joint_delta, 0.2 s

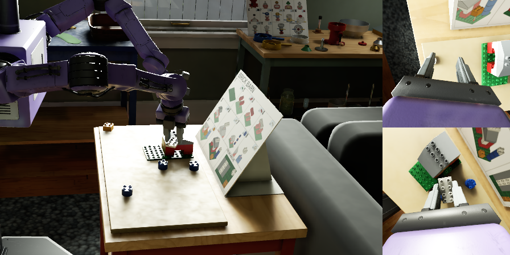R joints 111 30 57 91 101 60 -38, 560 -75 107, 11 31 -95, 94 -34 0, 31. L joints 125 30 36 103 86 46 42, 569 174 80, 34 -5 -94, -15 -99 0, 52. Torso joints 656. Base. Camera 444 -1608 837, 10 91 -41, 99 -8 7

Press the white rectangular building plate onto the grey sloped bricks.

R436372566321559619175487 L502570464524486465425500 B500500500
